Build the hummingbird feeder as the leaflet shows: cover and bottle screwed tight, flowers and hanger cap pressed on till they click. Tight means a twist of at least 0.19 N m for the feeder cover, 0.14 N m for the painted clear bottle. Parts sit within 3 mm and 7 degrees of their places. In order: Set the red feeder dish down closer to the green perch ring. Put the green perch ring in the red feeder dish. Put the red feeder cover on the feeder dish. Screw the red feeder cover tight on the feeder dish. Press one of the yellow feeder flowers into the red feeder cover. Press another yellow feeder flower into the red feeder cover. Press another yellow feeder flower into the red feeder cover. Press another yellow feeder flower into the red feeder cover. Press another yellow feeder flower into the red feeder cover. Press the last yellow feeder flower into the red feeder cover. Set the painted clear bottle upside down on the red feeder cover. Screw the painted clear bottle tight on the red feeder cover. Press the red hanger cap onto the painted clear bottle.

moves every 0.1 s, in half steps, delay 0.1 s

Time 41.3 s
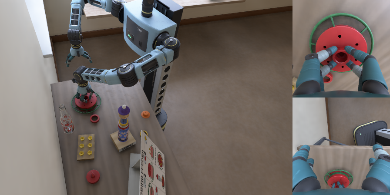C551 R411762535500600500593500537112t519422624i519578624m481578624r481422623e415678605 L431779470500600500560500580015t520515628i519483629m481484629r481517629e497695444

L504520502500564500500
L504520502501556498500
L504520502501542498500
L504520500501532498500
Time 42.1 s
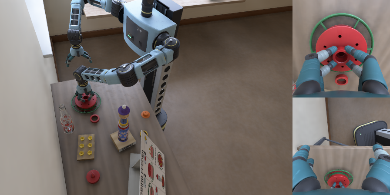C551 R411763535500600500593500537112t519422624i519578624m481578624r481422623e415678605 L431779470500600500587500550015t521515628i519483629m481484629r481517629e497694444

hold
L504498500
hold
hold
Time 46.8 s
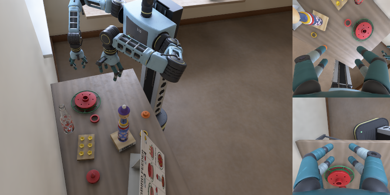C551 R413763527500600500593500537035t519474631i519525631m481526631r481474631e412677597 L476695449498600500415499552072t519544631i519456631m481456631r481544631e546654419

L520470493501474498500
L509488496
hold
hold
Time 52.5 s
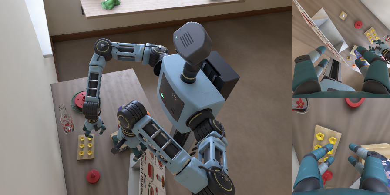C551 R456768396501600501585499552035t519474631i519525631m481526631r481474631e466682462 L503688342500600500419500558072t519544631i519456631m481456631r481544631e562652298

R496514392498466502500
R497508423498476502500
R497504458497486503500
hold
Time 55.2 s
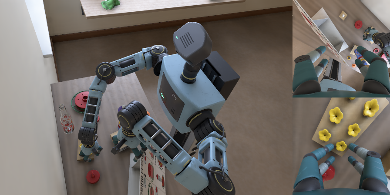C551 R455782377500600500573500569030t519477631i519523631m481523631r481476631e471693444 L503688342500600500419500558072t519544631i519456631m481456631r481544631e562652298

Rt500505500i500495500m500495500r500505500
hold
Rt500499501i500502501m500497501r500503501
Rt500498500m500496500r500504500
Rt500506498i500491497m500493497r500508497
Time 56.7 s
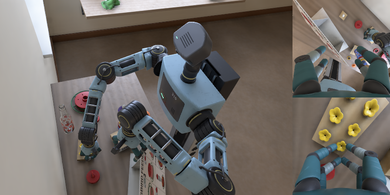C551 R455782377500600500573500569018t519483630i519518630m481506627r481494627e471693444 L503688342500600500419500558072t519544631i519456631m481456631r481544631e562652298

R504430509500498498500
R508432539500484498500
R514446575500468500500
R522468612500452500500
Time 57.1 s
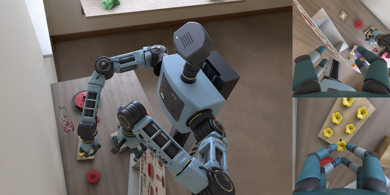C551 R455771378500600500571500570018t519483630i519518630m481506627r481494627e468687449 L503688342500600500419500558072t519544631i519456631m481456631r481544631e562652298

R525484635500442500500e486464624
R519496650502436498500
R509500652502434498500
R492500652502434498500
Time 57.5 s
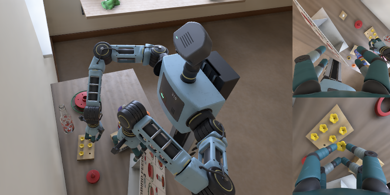C551 R458767399499600499546501589018t519484630i519518630m481506627r481494627e466680469 L503688342500600500419500558072t519544631i519456631m481456631r481544631e562652298

R480500651502434498500
R470500651502434498500
R466502652502434498500
R464502652502434498500
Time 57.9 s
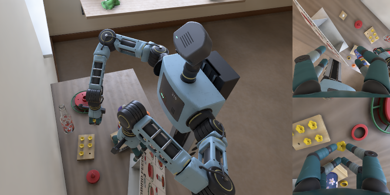C551 R456767425499600499509501600018t519484630i519518630m481506627r481494627e471679493 L503688343500600500419500558072t519544631i519456631m481456631r481544631e562652298

R464502650502434498500
R464500650502434500500
R464500652502434500500
R464500652502434500500
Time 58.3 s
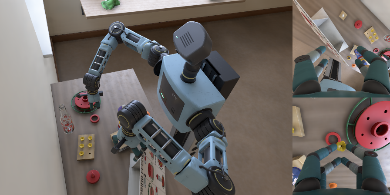C551 R449767450500600499470501595018t519484630i519518630m481506627r481494627e483679512 L503688343500600500419500558072t519544631i519456631m481456631r481544631e562652298

R464500650502434500500
R467502638502438500500
R471506620502446500500
R481516584502464500500
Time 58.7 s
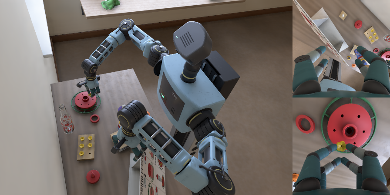C551 R443767476501600499436501576018t519484630i519518630m481506627r481494627e495681523 L503688343500600500419500558072t519544631i519456631m481456631r481544631e562652298

R489526547502480500500
R498522518
hold
R502502500502500502500
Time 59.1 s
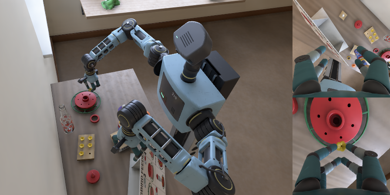C551 R440771487501600499424501565018t519484630i519518630m481506627r481494627e498682524 L503688343500600500419500558072t519544631i519456631m481456631r481544631e562652298

hold
hold
R498506491
R491514484
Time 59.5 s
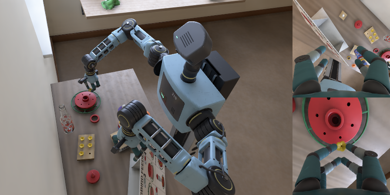C551 R440772487500600500424500565018t519484630i519518630m481506627r481494627e498682525 L503688343500600500419500558072t519544631i519456631m481456631r481544631e562652298

R492520482
R494522488
R499520496
R502518498
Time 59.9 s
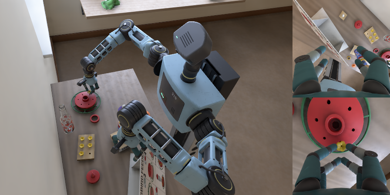C551 R439775485500600500424500565018t519484630i519518630m481506627r481494627e494682522 L503688343500600500419500558072t519544631i519456631m481456631r481544631e562652298

hold
hold
hold
R502508500t500513495
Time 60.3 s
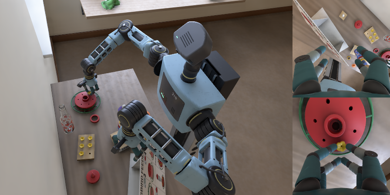C551 R439777484500600500424500565018t519484630i519518630m481506627r481494627e493683521 L503688343500600500419500558072t519544631i519456631m481456631r481544631e562652298

R504514501
R504520501
R504520501
R502518500
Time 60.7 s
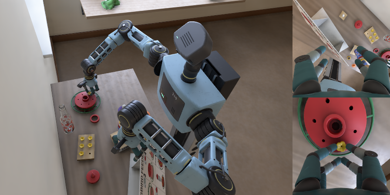C551 R439778484500600500424500565018t519484630i519518630m481506627r481494627e493683521 L503688343500600500419500558072t519544631i519456631m481456631r481544631e562652298

hold
hold
hold
R502508500t500509497i500482493m500493497r500507497
R502506500t500503499i500494498m500498499r500502499
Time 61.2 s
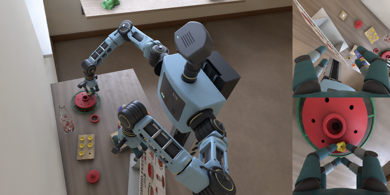C551 R439779484499600499424500565018t519484630i519518630m481506627r481494627e493683521 L503688342500600500419500558072t519544631i519456631m481456631r481544631e562652298

R502504500t500499500i500501500m500501500r500499500
R502500500t500497500i500503500m500503500r500497500
R504496501t500495500i500505500m500505500r500495500
R504490501t500491501i500509501m500513502r500487502
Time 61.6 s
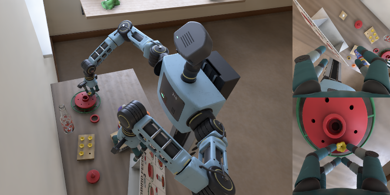C551 R439779484499600499424500565022t518482630i519520630m481507627r481492627e493683521 L503688343500600500419500558072t519544631i519456631m481456631r481544631e562652298

R502472498t500491501i500509501m500514503r500486503
R505456489t500497501i500504501m500512503r500488503
R516456456500496500500i500500501m500508502r500492502
R527468418500494500500i500498500
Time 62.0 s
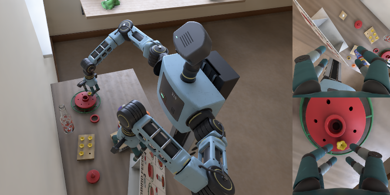C551 R439775484500600500424500565038t518473631i519528631m481520629r481480630e494683522 L503688343500600500419500558072t519544631i519456631m481456631r481544631e562652298

R535484383500490498500i500498500m500503501r500497501
R539492363500490498500
R539498355500488500500
R539498353500490500500
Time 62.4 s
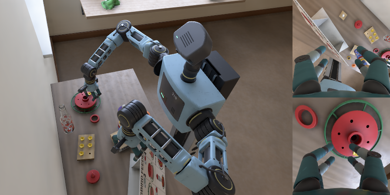C551 R443772467500600500421500561035t518475631i519526631m481525631r481475631e489682518 L503688343500600500419500558072t519544631i519456631m481456631r481544631e562652298

R534498352498488500500e428500412
R528498350498488500500e428496400
R520498349498488500500
R514498349498490500500
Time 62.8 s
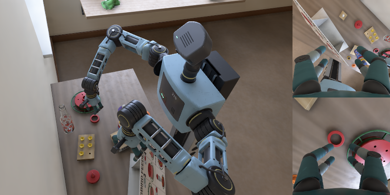C551 R449772442500600501417500555035t518475631i519526631m481525631r481475631e477682504 L503688343500600500419500558072t519544631i519456631m481456631r481544631e562652298

R510498357498490500500
R509498371498490502500
R507498397498492502500
R504498427
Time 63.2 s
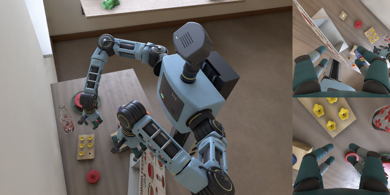C551 R451772417501600501413500550035t518475631i519526631m481525631r481475631e468684483 L503688342500600500419500558072t519544631i519456631m481456631r481544631e562652298

R503498462
R500498484
hold
hold
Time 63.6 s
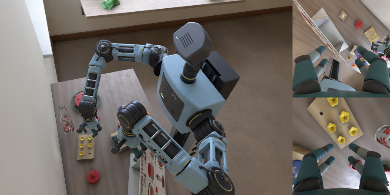C551 R451771407500600500412500548035t518475631i519526631m481525631r481475631e466685475 L503688342500600500419500558072t519544631i519456631m481456631r481544631e562652298

hold
R502518502
R502536502
R502548502
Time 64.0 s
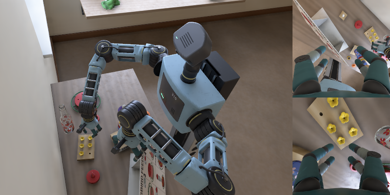C551 R451773407500600500412500548035t518475631i519526631m481525631r481475631e466685475 L503688342500600500419500558072t519544631i519456631m481456631r481544631e562652298

R502546500
R502538502
R503532503
R502520502
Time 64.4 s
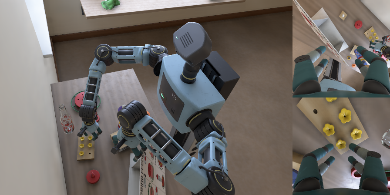C551 R451781407500600500412500548035t518475631i519526631m481525631r481475631e467689473 L503688342500600500419500558072t519544631i519456631m481456631r481544631e562652298

hold
R502502500
hold
Rt500511500i500488500m500489500r500511500
Rt500504499i500494499m500494499r500506499
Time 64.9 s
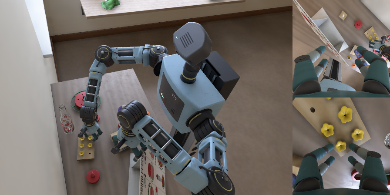C551 R451783407500600500412500548034t518475631i519525631m481525631r481475631e467691472 L503688342500600500419500558072t519544631i519456631m481456631r481544631e562652298

Rt500503500i500497500m500496500r500504500
Rt500501500i500499500m500495500r500505500
Rt500499500i500501500
Rt500499500
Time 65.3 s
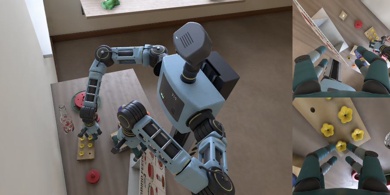C551 R451783407500600500412500548023t518480631i519520631m481517631r481483631e467691472 L503688342500600500419500558072t519544631i519456631m481456631r481544631e562652298

Rt500506498i500490497m500493497r500507497
Rt500513496i500482493m500486493r500515493
Rt500499500i500501500m500501500r500500501
Rt500504499i500493498m500496499r500504499
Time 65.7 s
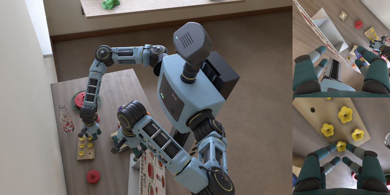C551 R451783407500600500412500548019t518482630i519518630m481508627r481493628e467691472 L503688342500600500419500558072t519544631i519456631m481456631r481544631e562652298

Rt500509497i500484495m500491497r500509497
Rt500514495i500478491m500483492r500517491
Rr500514493
Rt500515495i500479491m500486493r500514493
hold
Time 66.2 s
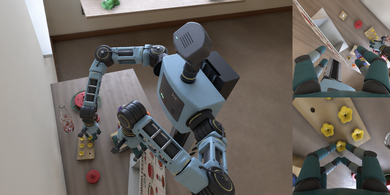C551 R451783407500600500412500548018t518482630i519517630m481506628r481495628e467691472 L503688342500600500419500558072t519544631i519456631m481456631r481544631e562652298

hold
R502484500
R502464500
R502438502
R503426513500504500500e499458524
R508430547500520500500
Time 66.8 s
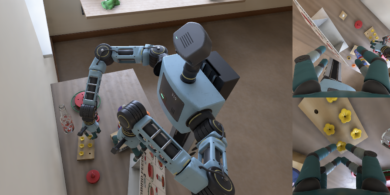C551 R451778407500600500412500548018t518482630i519517630m481506628r481495628e467688474 L503688342500600500419500558072t519544631i519456631m481456631r481544631e562652298

R513448587502538500500
R516472627502554498500
R515488651500564498500
R511496660500568498500
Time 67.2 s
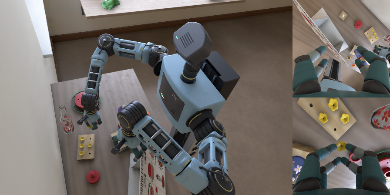C551 R452768419499600500422500563018t518482630i519517630m481506628r481495628e469682487 L503688342500600500419500558072t519544631i519456631m481456631r481544631e562652298

R504500663500570498500
R496500661502570498500
R486502661502570498500
R482502652502566498500
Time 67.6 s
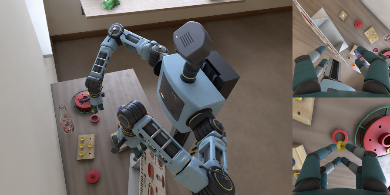C551 R453767446500600499454501589018t518482630i519517630m481506628r481495628e482682511 L503688343500600500419500558072t519544631i519456631m481456631r481544631e562652298

R481506637502560498500
R486516597502542500500
R493526558502524500500
R497524524
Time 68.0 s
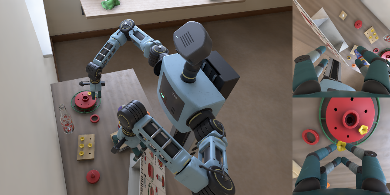C551 R450768469500600499487501599018t518483630i519517630m481506628r481495628e496682523 L503688343500600500419500558072t519544631i519456631m481456631r481544631e562652298

hold
R502502500
hold
hold
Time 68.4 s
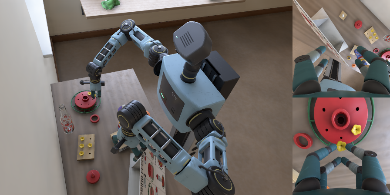C551 R449772472500600500491500600018t518483630i519517630m481506628r481495628e496683523 L503688343500600500419500558072t519544631i519456631m481456631r481544631e562652298

hold
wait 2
R503498497
hold
hold
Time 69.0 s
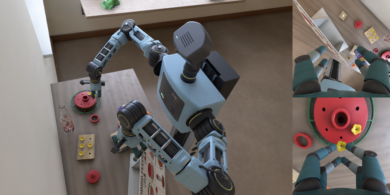C551 R450771472500600500491500600018t518483630i519517630m481506628r481495628e496683523 L503688343500600500419500558072t519544631i519456631m481456631r481544631e562652298

hold
R492506500
R484514500
R482522500
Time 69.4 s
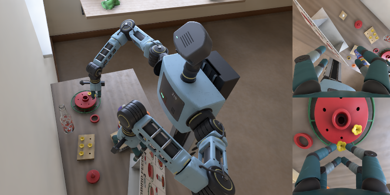C551 R449772472500600500491500600018t518483630i519517630m481506628r481495628e496683523 L503688343500600500419500558072t519544631i519456631m481456631r481544631e562652298

R490524500
R498522500
R502518500
R502510498
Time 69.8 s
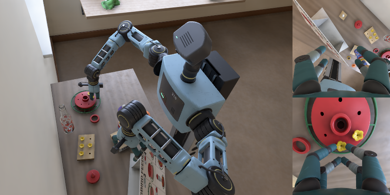C551 R447776472500600500491500600018t518483630i519517630m481506628r481495628e493683521 L503688343500600500419500558072t519544631i519456631m481456631r481544631e562652298

hold
hold
hold
R502506500
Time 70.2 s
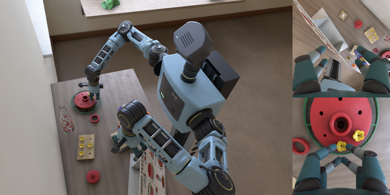C551 R447777472500600500491500600018t518483630i519517630m481506628r481495628e492684521 L503688343500600500419500558072t519544631i519456631m481456631r481544631e562652298

R502514500
R502518500
R502520500e484500488
hold
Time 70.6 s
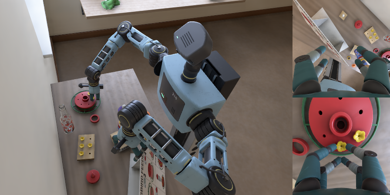C551 R447779472500600500491500600018t518483630i519517630m481506628r481495628e492684520 L503688343500600500419500558072t519544631i519456631m481456631r481544631e562652298

R500512500
hold
R500512500500500498500
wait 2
R500508502t500510497i500483494m500490495r500511495
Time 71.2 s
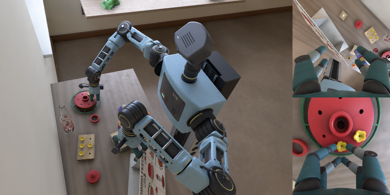C551 R447779472499600500492500600018t518483630i519518630m481506628r481495628e491683519 L503688342500600500419500558072t519544631i519456631m481456631r481544631e562652298

R500506502t500503499i500494498m500496498r500504498
R502504500t500499500i500501500m500501500r500499500
R502500500t500497500i500503500m500503500r500497500
R502496500t500495500i500505500m500505500r500495500
R502490500t500490501i500509501m500514502r500485502
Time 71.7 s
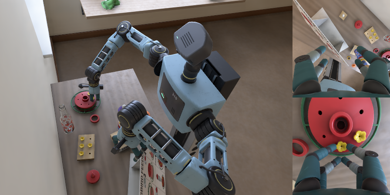C551 R447779472499600500492500600021t518482630i519519630m481507628r481493629e491683520 L503688343500600500419500558072t519544631i519456631m481456631r481544631e562652298

R502472498t500490501i500510501m500515503r500485502
R506456491500502500500t500497501i500503501m500513502r500487502
R517456461500510500500
R532468423500520500500
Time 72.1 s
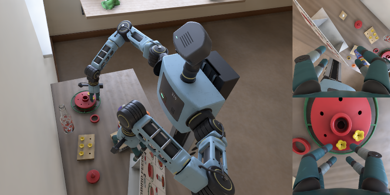C551 R447775472500600500492500600040t518472631i519528631m481521630r481479630e493683521 L503688343500600500419500558072t519544631i519456631m481456631r481544631e562652298

R544484387500530500500r500498500
R550494368500536500500m500501500
R554498361500538500500r500499500e426502420
R553498358498538500500e425498407
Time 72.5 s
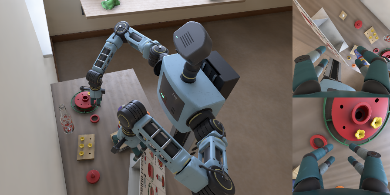C551 R453771456500600501507499600036t518474631i519526631m481525631r481475631e486683515 L503688343500600500419500558072t519544631i519456631m481456631r481544631e562652298

R542498360498538500500e428504393
R530498359498538500500e435510387
R513500359498538500500e443512379
R499500360498538500500e455516375
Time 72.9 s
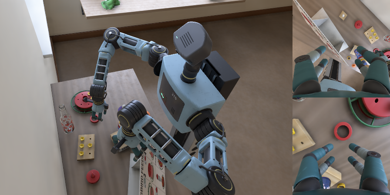C551 R460771431500600501529499596036t518474631i519526631m481525631r481475631e474683498 L503688343500600500419500558072t519544631i519456631m481456631r481544631e562652298

R478498360498538500500
R464498361498538502500
R452498360498538502500
R445500364498538502500
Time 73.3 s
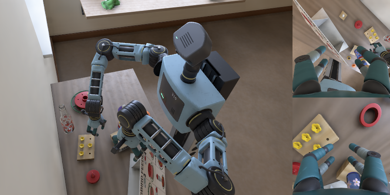C551 R457772407501600501550499587036t518474631i519526631m481525631r481475631e467686476 L503688343500600500419500558072t519544631i519456631m481456631r481544631e562652298

R443498372498536502500
R446498383498532502500
R457496408497526503500
R469498436497520503500
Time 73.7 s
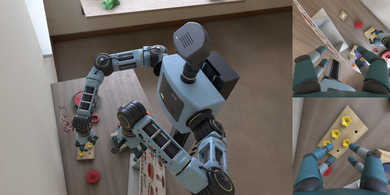C551 R448772384501600501567498574035t518474631i519526631m481525631r481475631e468691453 L503688342500600500419500558072t519544631i519456631m481456631r481544631e562652298

R483498467
hold
hold
hold
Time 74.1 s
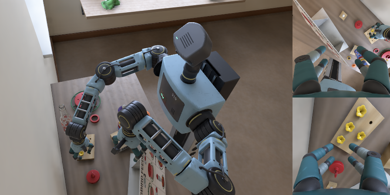C551 R444772375501600500574499568035t518474631i519526631m481525631r481475631e471692443 L503688342500600500419500558072t519544631i519456631m481456631r481544631e562652298

R500498502
hold
R500502502
R500518502
